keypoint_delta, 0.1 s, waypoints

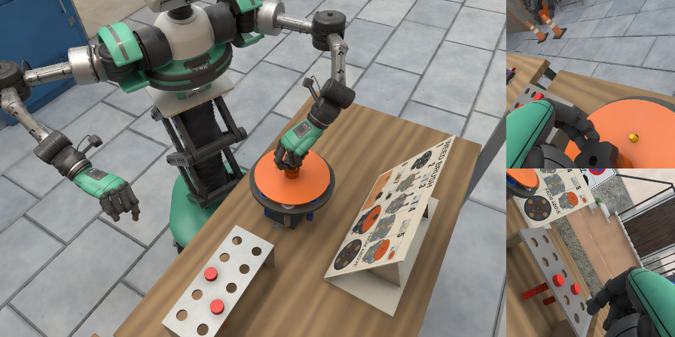R -342 714 483, 20 87 -45, 92 -32 -21, 27, tips 15 18 124, 15 76 125, 7 44 74, -10 40 66, -21 39 60. L 67 743 667, -1 100 0, 90 1 43, 42, tips 17 -18 124, 24 -75 125, 6 -74 125, -10 -42 56, -22 -42 51. Base. Camera 966, -4 76 65, 100 5 0

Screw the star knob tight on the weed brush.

R500500499496502503504499500t500500500i500501500m500500499r500500500l500500500 L500501500492500465511500537t500481496i499511498m500509497r500500500l501501501 B500501500
